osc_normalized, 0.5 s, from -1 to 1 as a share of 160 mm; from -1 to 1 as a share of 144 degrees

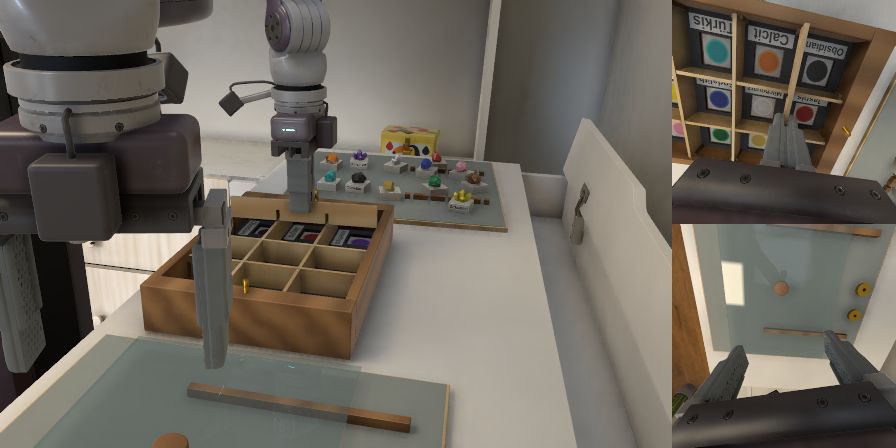R 341 -480 172, 0 0 -100, 96 27 0, 94. L 312 7 84, 3 0 -100, 0 100 0, 3. Base. Camera 519 -747 361, -19 91 -37, 98 22 2

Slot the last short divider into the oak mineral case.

[-0.002, -0.001, 0.000, 0.000, 0.000, 0.000, -1.00, 0.007, 0.001, -0.017, 0.000, 0.007, 0.000, 1.00, 0.000, 0.000, 0.000]
